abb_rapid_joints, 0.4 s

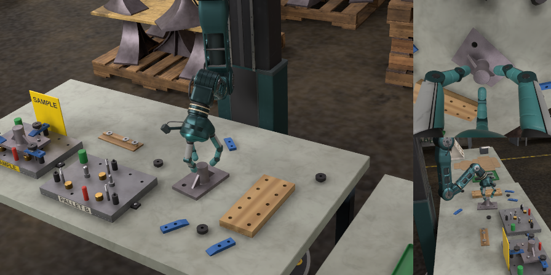R joints -26 -12 136 -15 -87 -160, 331 92 80, 0 0 -100, -100 -4 0, 51, tips 0 -34 152, 29 17 152, -29 17 152. Torso joints 751. Base. Camera 1520 1020 1080, -68 -51 -52, -56 82 -8
MoveAbsJ [-26.5,-11.8,135.6,-15.3,-86.6,-160.3], vmax, fine, tool0;
g_MoveTo 51.3;
Set_thumb [0.0,-34.1,152.0];
Set_index [29.4,17.0,152.0];
Set_middle [-29.3,16.9,152.2];
Set_torso [751.2];
Set_base [0.0,0.0,0.0];

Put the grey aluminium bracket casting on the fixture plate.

MoveAbsJ [-26.6,-13.3,132.4,-15.5,-81.9,-158.9], vmax, fine, tool0;
g_MoveTo 51.1;
Set_index [29.5,16.9,152.0];
Set_middle [-29.1,17.3,152.1];
